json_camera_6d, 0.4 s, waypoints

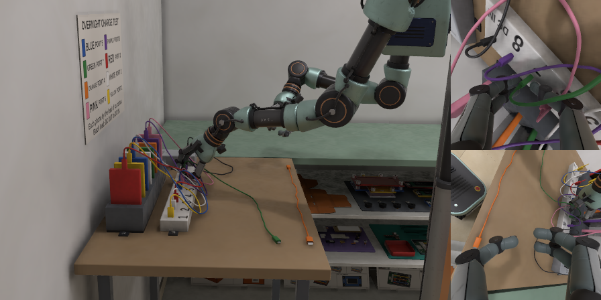R 167 -58 1676, -36 89 -28, -78 -45 -44, 22, tips 0 -20 130, 12 19 131, -12 19 130. L -128 67 1534, -59 65 48, 39 75 -54, 15, tips 0 15 143, 12 -18 146, -12 -17 146. Base. Camera 1398, 1 -96 -27
{"right": {"position": [0.167, -0.058, 1.676], "rotation": [0.515, -0.058, -0.855, -0.776, -0.454, -0.437], "gripper": 0.022, "thumb": [0.000, -0.020, 0.130], "index": [0.012, 0.019, 0.131], "middle": [-0.012, 0.019, 0.130]}, "left": {"position": [-0.128, 0.067, 1.534], "rotation": [0.707, 0.130, 0.695, 0.391, 0.747, -0.537], "gripper": 0.015, "thumb": [0.000, 0.015, 0.143], "index": [0.012, -0.018, 0.146], "middle": [-0.012, -0.017, 0.146]}, "base": [0.000, 0.000, 0.000]}

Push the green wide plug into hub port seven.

{"right": {"position": [0.166, -0.057, 1.675], "rotation": [0.517, -0.060, -0.854, -0.775, -0.456, -0.437], "gripper": 0.022, "thumb": [0.000, -0.021, 0.130], "index": [0.012, 0.019, 0.131], "middle": [-0.012, 0.020, 0.130]}, "left": {"position": [-0.122, 0.079, 1.533], "rotation": [0.719, 0.110, 0.686, 0.415, 0.724, -0.551], "gripper": 0.037, "thumb": [0.000, 0.037, 0.149], "index": [0.012, -0.017, 0.147], "middle": [-0.012, -0.017, 0.146]}, "base": [-0.001, 0.000, 0.000]}
